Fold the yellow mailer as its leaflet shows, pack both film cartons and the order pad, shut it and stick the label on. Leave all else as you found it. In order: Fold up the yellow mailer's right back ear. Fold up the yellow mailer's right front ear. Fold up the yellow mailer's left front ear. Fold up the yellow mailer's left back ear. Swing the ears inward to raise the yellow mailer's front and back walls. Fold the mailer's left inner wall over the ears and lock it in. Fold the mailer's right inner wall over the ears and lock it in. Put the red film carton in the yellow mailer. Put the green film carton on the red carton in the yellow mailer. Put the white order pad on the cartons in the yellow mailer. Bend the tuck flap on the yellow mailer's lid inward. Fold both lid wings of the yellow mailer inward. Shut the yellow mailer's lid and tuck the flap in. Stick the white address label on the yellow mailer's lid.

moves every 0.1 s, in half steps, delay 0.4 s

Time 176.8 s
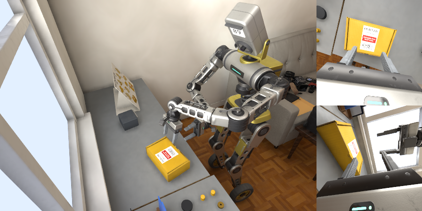C538 R522714443416500445500400500070e547698541 L499703429483598489446500584070e571646398

hold
hold
hold
hold
hold
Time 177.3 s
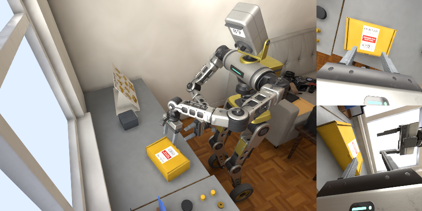C538 R522714443416500445500400500070e547698540 L499703429482598489446500584070e571646398

done
